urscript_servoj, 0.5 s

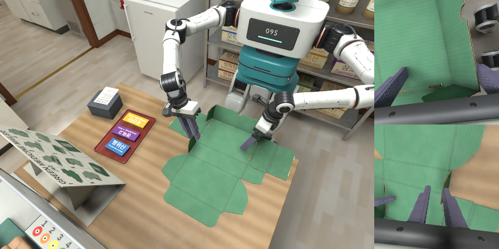R joints 94 22 -98 57 -66 76 31, 601 -105 892, 0 33 -94, 2 -94 -33, 27. L joints 92 39 -104 107 -86 62 -26, 432 85 816, 1 -28 -96, -100 3 -2, 128. Torso joints 305. Base. Camera 1057 177 1620, -52 -36 -77, -53 85 -4
servoj([1.6492, 0.3916, -1.7177, 0.9945, -1.1593, 1.3291, 0.5355]) # right
rq_move(202) # right
servoj([1.5989, 0.6829, -1.8195, 1.8681, -1.5095, 1.0740, -0.4545]) # left
rq_move(0) # left
set_torso([0.305])
set_base([0.000, 0.000, 0.0000])

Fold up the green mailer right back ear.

servoj([1.5492, 0.2845, -1.7148, 0.9383, -1.1710, 1.2205, 0.5586]) # right
rq_move(203) # right
servoj([1.5890, 0.6745, -1.8189, 1.8487, -1.4870, 1.0793, -0.4773]) # left
set_base([0.000, 0.000, -0.0003])
